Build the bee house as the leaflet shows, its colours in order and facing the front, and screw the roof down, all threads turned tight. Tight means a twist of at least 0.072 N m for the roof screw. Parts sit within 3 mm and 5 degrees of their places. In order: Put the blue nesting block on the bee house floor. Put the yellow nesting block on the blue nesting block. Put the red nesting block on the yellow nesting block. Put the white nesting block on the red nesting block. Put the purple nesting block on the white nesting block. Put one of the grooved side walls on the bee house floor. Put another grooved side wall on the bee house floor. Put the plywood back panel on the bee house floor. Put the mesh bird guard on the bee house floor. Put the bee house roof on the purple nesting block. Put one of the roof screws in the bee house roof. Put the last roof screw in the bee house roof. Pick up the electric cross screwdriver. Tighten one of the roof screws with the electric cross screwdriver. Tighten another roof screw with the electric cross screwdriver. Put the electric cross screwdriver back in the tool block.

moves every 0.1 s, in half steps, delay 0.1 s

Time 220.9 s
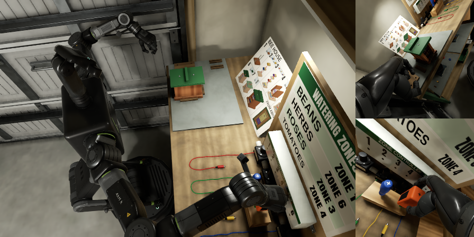C554 R561701307498600501600502508053t515512625i524580626m506580626r490542557l478541551e468668273 L445703512511599494413512547010t518471606i518436608m506457574r490460566l479461559e348682519

Rr500497505l501499506
Rr500498503
Rr500499503l500499504
Rr500500502l500500502
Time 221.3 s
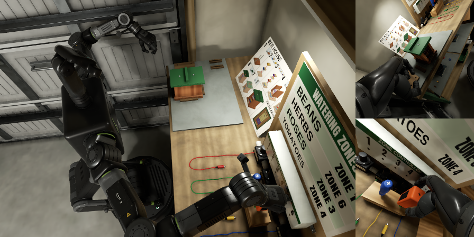C554 R561701307498600501600502508063t515508625i524585625m506585626r490539563l479539558e468668273 L445703512511599494413512547010t518471606i518436608m506457574r490460566l479461559e348682519

Rt500501500
Rr500501502
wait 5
R503500500
hold
hold
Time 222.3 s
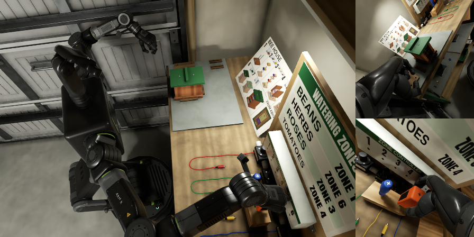C554 R561701307498600501600502508062t515508625i524585625m506586626r490540566l478539559e468668273 L445703512511599494413512547010t518471606i518436608m506457574r490460566l479461559e348682519

hold
R499482502
R499462502t500499500i500501500
R500434500
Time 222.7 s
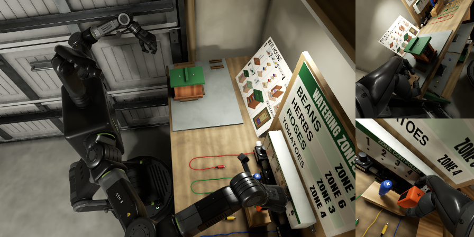C554 R562699307498600501600502508062t515508625i524585625m506586626r490540566l478539559e468668274 L445703512511599494413512547010t518471606i518436608m506457574r490460566l479461559e348682519

R499420502t500498500i500502500m500502500
R487412500
R471418498t500497500i500503500m500503500
R448436495i500502500
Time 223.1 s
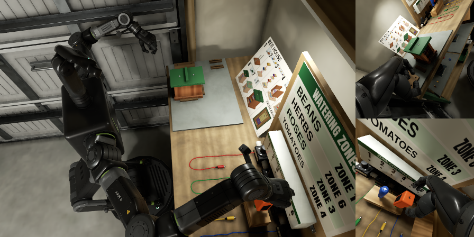C554 R560684307498600501600502508065t515507625i524587625m506587626r490540566l478539559e470664276 L445703512511599494413512547010t518471606i518436608m506457574r490460566l479461559e348682519

R434462494i500502500
R438480495
R455488495
R478494498
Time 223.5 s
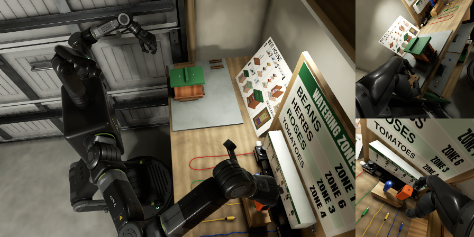C554 R548677306499600501600501508069t515505625i524589626m506589626r490540566l478539559e465665272 L444703512511599494413512547010t518471606i518436608m506457574r490460566l479461559e348682519

hold
hold
R502500501
hold
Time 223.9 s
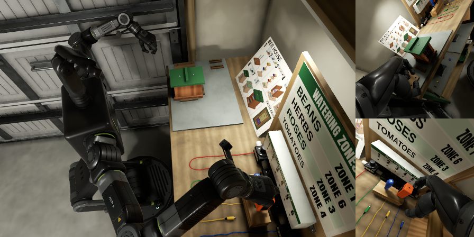C554 R547676306498600501600502508069t515505625i524589626m506589626r490540566l478539559e464666271 L445703512511599494413512547010t518471606i518436608m506457574r490460566l479461559e348682519

hold
hold
hold
hold
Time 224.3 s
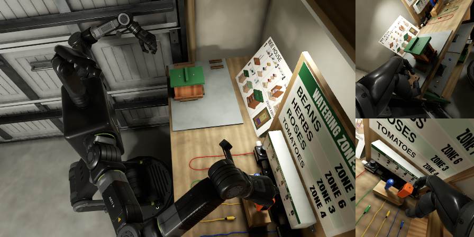C554 R547676306498600501600502508069t515505625i524589626m506589626r490540566l478539559e464666271 L445703512511599494413512547010t518471606i518436608m506457574r490460566l479461559e348682519

hold
hold
hold
hold
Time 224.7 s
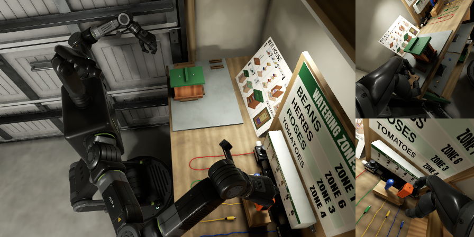C554 R547676306498600501600502508069t515505625i524589626m506589626r490540566l478539559e464666271 L445703512511599494413512547010t518471606i518436608m506457574r490460566l479461559e348682519

done
